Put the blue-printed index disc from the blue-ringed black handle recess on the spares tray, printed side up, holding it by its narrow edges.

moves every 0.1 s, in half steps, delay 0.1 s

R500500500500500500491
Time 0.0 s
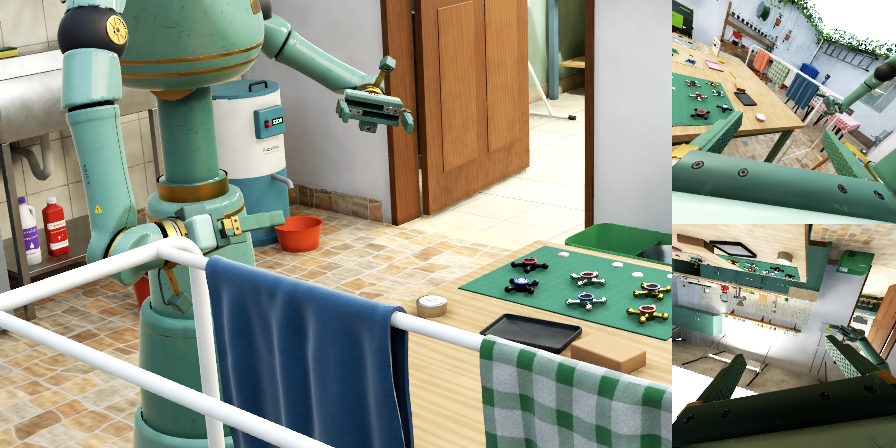C517 R466617633583507555447542574110e415545626 L512609755508507401404474491110e453558805

R509498505493500499500
R523498512482498495482
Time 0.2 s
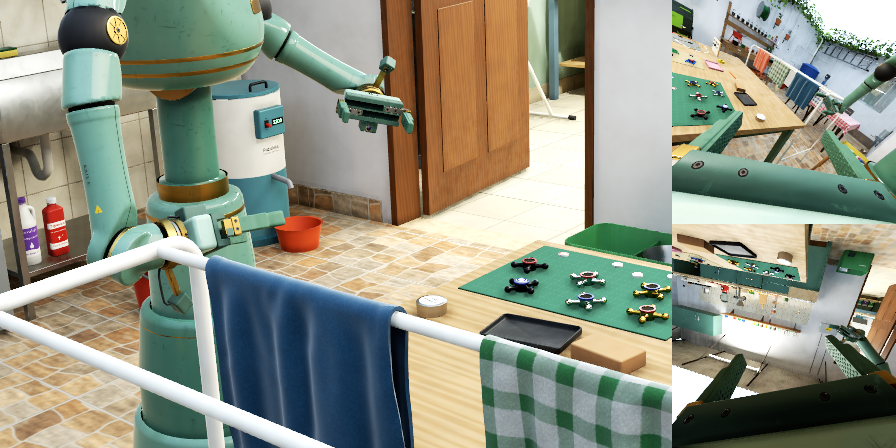C517 R466617633583507555447542574101e415545626 L512609755508507401404474491110e453558805

R550494524463496490500
R582492538441494485491
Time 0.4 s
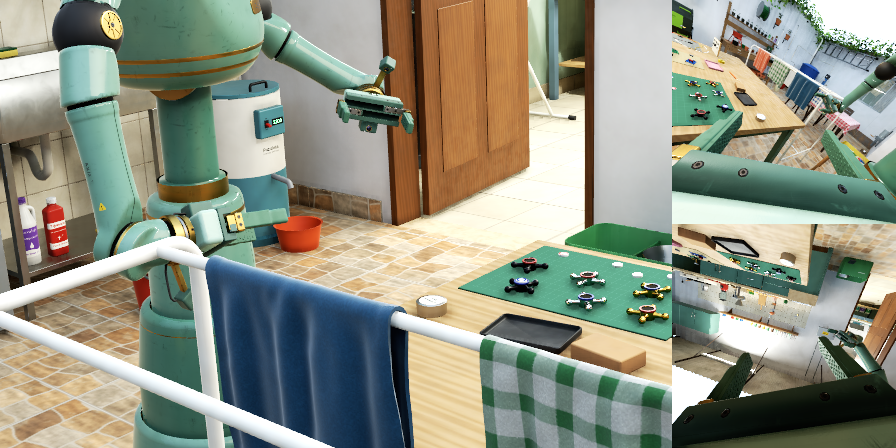C517 R469617634583510555448549570092e414543624 L512609755508507401404474491110e453558805

R603488549425494485500
R608488551422494487492
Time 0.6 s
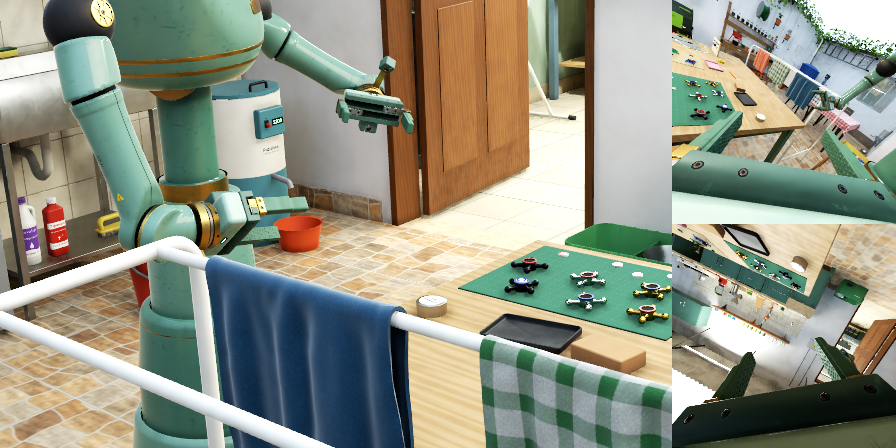C517 R479616639583518553450567555083e413539619 L512609755508507401404474491110e453558805

R608488551423492490500
R607488549424490492491
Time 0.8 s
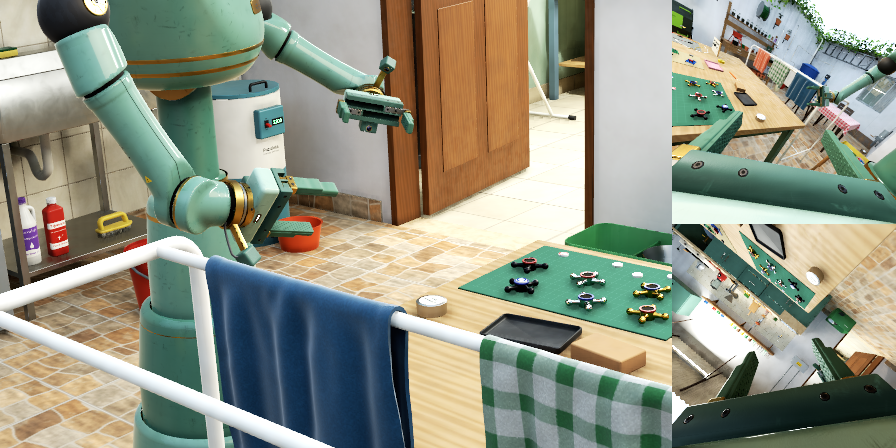C517 R490615644583528549453582533075e412536616 L512609755508506401404474491110e453558805

R608488546426488496500
R606488547428488501491
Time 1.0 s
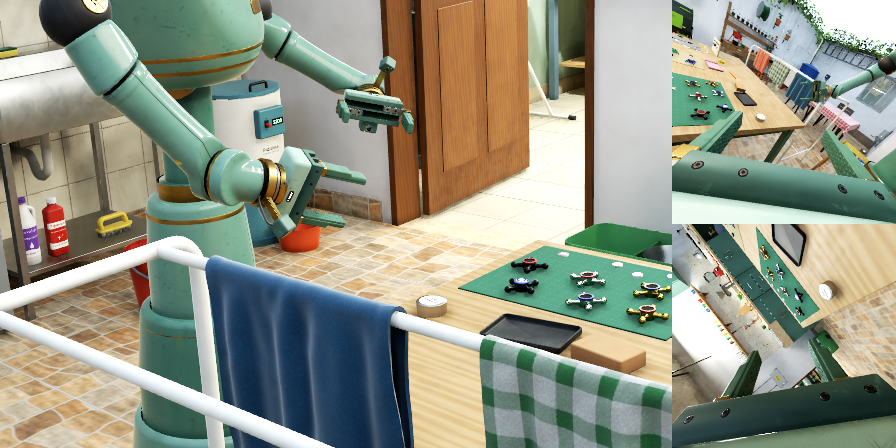C517 R501614649582538543454589508066e413536616 L512609755508507401404474491110e453558805

R608488546429486503500
R606488547433482506491
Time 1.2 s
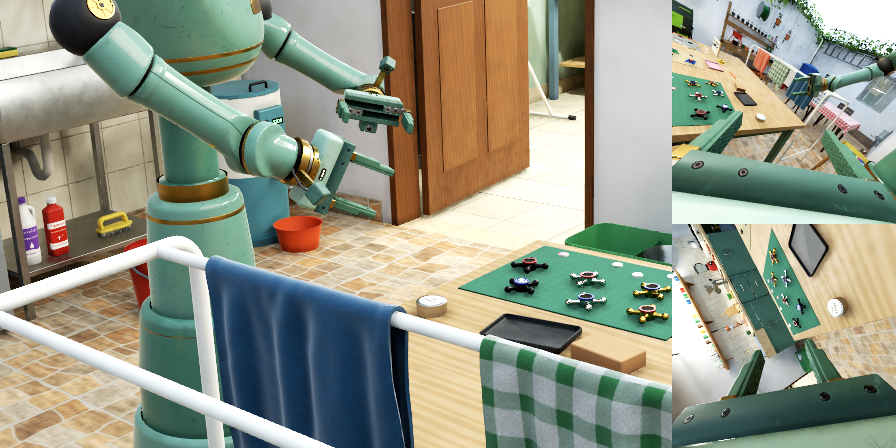C517 R512613655580549536454587483057e415539618 L512609755508507401404474491110e453558805

R605488545434480510500
R604488546435476511491e615510521
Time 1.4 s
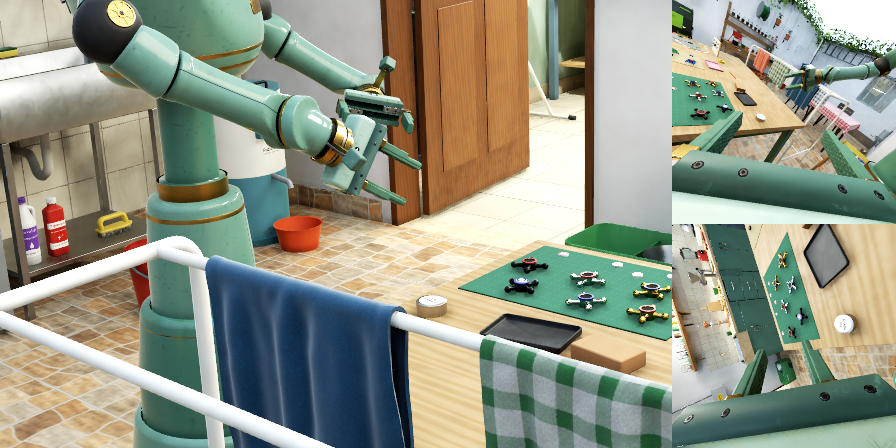C517 R523612660576558529455580460048e421542621 L512609755508507401404474491110e453558805

R604488546437474515500e631498525
R603488544437470517491
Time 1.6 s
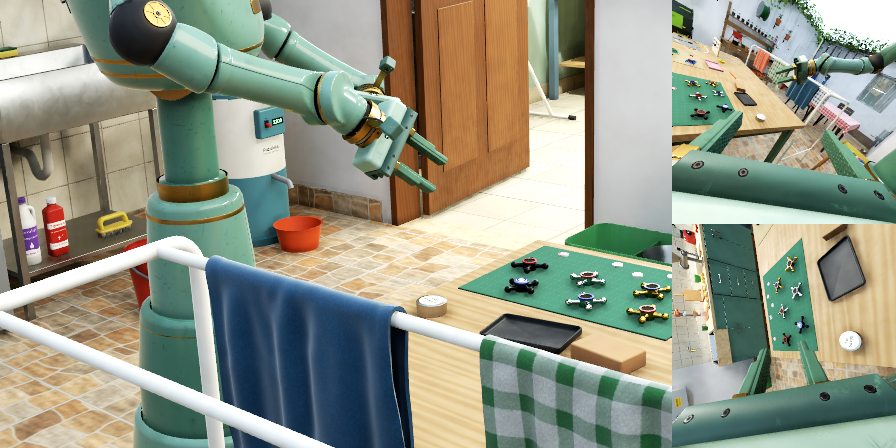C517 R534611665572566521456566439039e432544624 L512609755508507401404474491110e453558805

R602486547438466519500
R602486547439464521491
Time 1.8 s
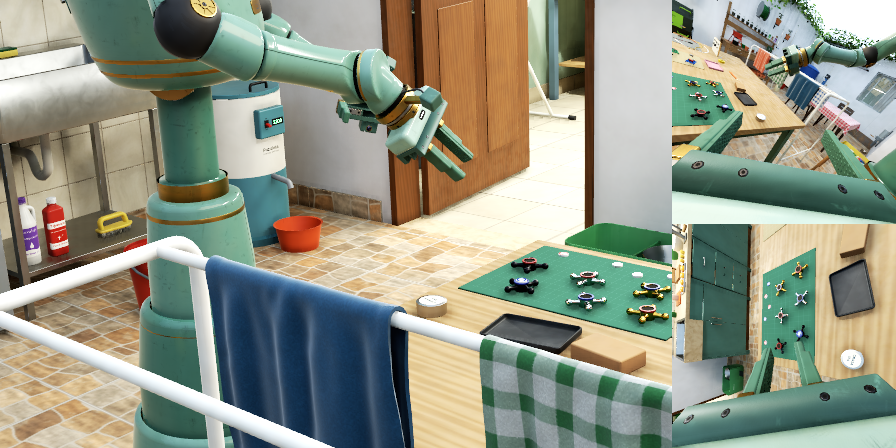C517 R545610669566574513461548422030e447543628 L512609755508507401404474491110e453558805

R596486543444464521500
R585486539450464520500
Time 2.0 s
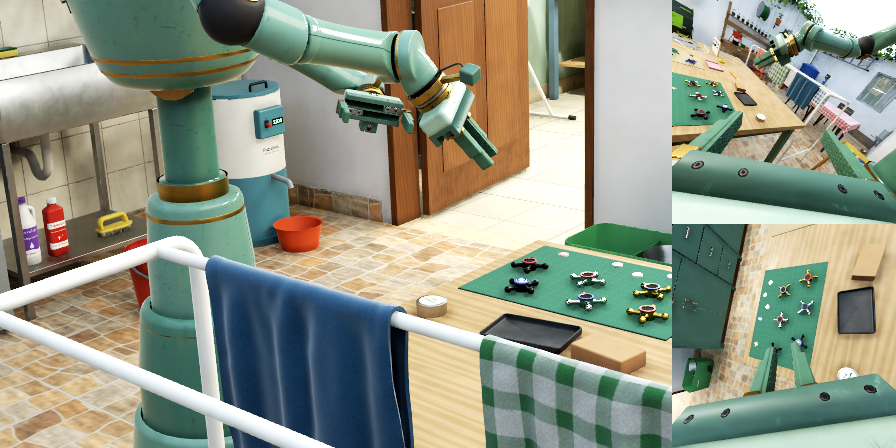C517 R556609674559581504469527409021e461541635 L512609755508507401404474491110e453558805

R565488528462472517500
R543488518474482511500
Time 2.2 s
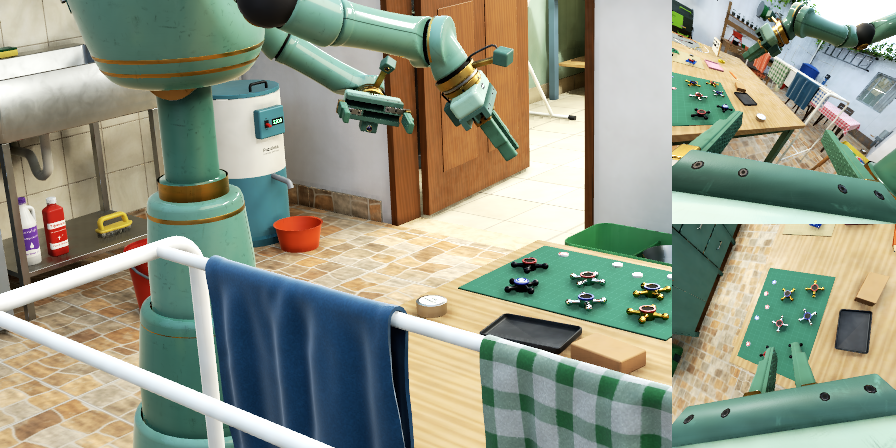C517 R564608678553585497480509402021e473537644 L512609755508507401404474491110e453558805

R519494509487490506500
R506496504495496502500
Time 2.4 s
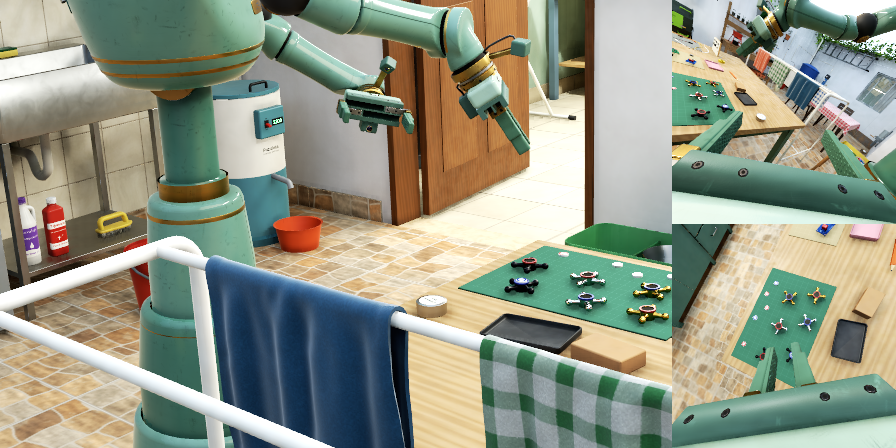C517 R568607680550586493485501401021e480534651 L512609755508507401404474491110e453558805

hold
hold
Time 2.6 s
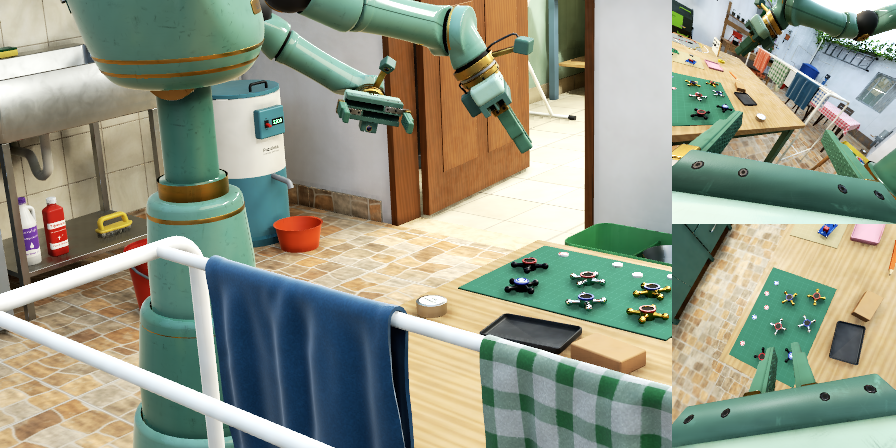C517 R568607680550586493486500401021e481533653 L512609755508507401404474491110e453558805

hold
R500504500 L500502500
R500512500e495520504 L498510501e500510509
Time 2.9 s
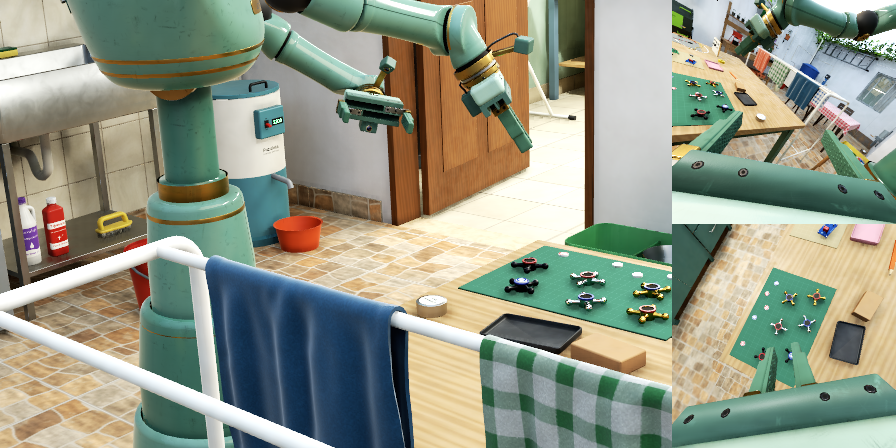C517 R568607680550586493486500401021e481533653 L512609755508507401404474491110e453558805

R498524501e490538507 L498522501e499522513
R497536499e487554506 L498534501e498536514
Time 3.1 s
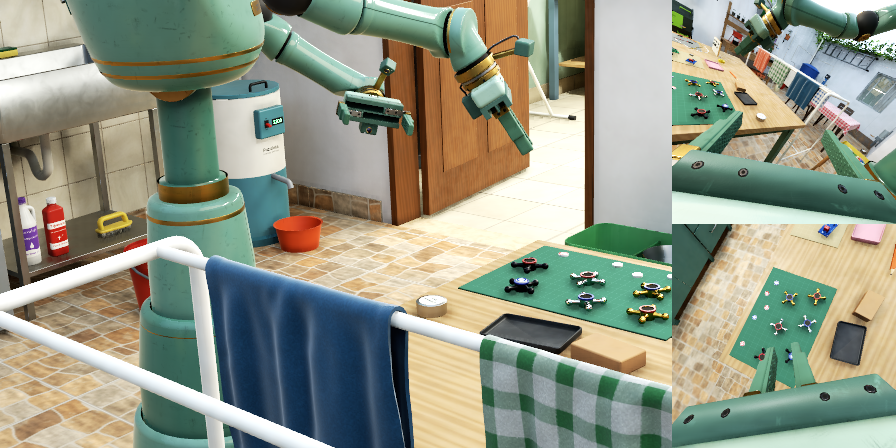C517 R568608680550586493486500401021e481534654 L512611755508507401404474491110e454559805

R500542500e489558509 L500544500e504540509
R500554500e489560516 L500554500e511542506
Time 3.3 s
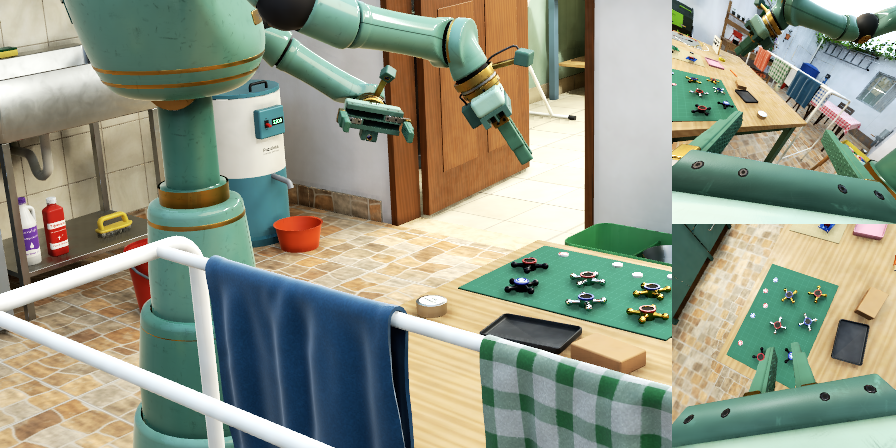C517 R568613680550586493486500401021e480539654 L512615755508507401404474491110e454562807

R500552500e491558515 L500552500e511540504
R500548500e492554508 L500546500e504542505
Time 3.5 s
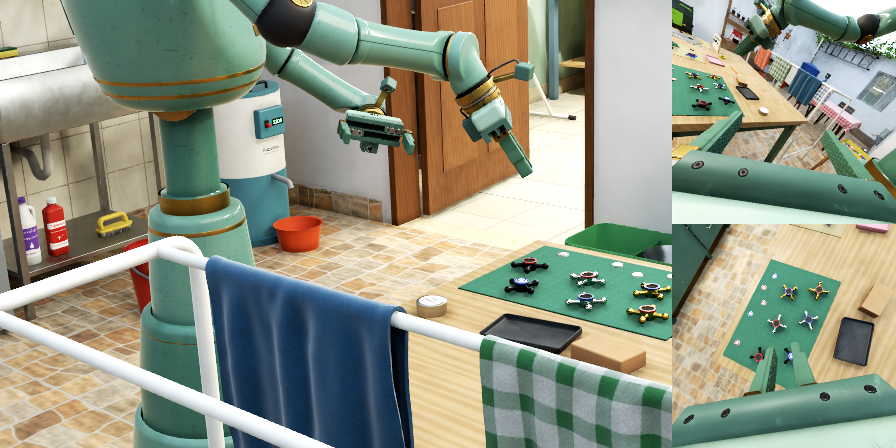C517 R568619680550586493486500401021e479546656 L512621755508506400404474491110e455567807

R500540500e495552504 L500542500e501542506
R498542501e494552505 L498542501e501542506
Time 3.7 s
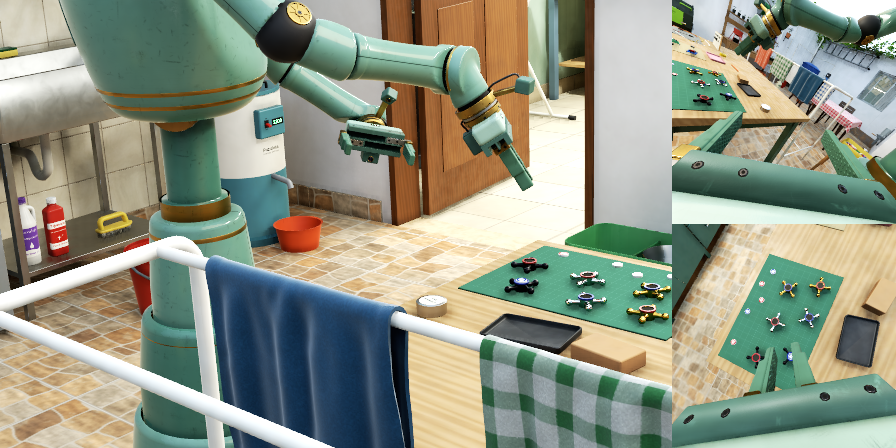C517 R569623680550586493486500401021e478551657 L512626755508506401404474491110e455571808

R498544501e494552505 L500544500e502542504
R500544500e496550506 L500544500e502542504
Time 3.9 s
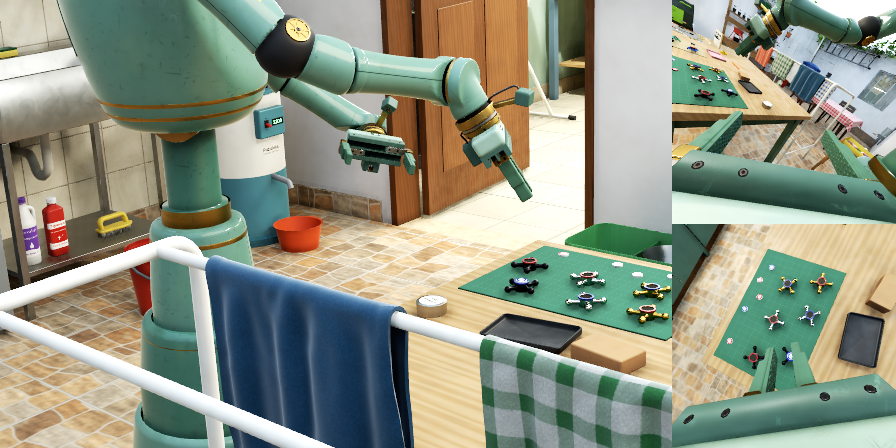C517 R568628680550586493486500401021e477557658 L512630755508506401404474491110e455575808

R500542500e495552504 L500542500e498544505
R500540500e495552502 L500540500e496544506
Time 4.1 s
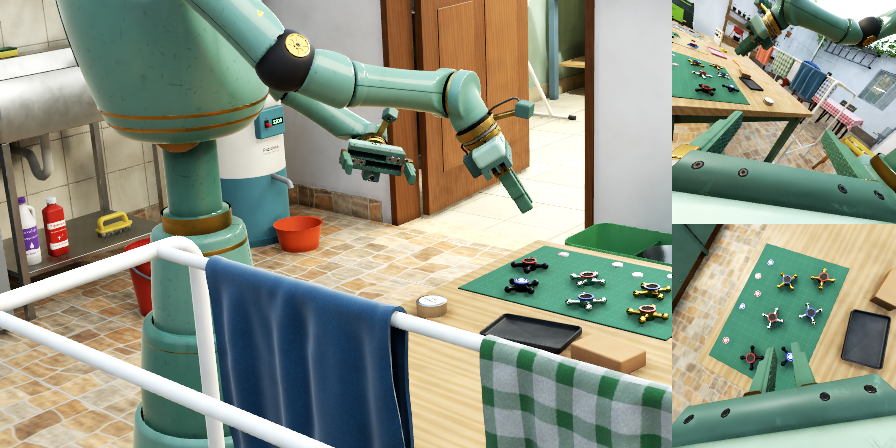C517 R568633680550586493486500401021e477562658 L512635755508507401404474491110e456580808

R499544498e495552504 L498544501e500544504
R499544498e496552506 L498544501e502544504
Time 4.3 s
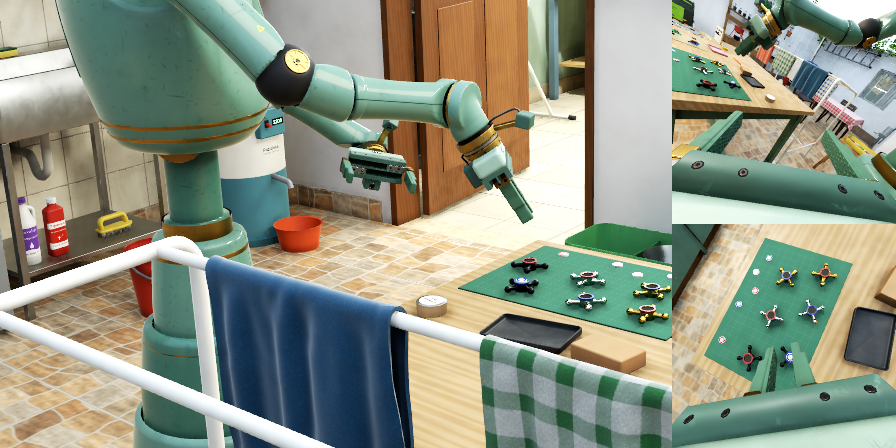C517 R568637680550586493486500401021e476568659 L512639755508507401404474491110e455584809

R500542500e495552504 L500542500e500542504
R501540502e495552504 L500542500e499542507
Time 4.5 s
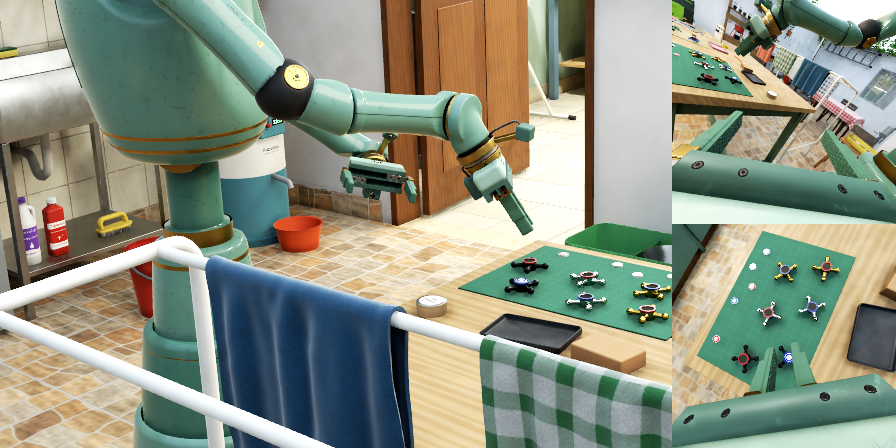C517 R568642680550586493486500401021e476573659 L512644755508506401404474491110e456589809

R500542500e494554507 L500542500e499542507
R498542501e492556508 L499542498e499542507
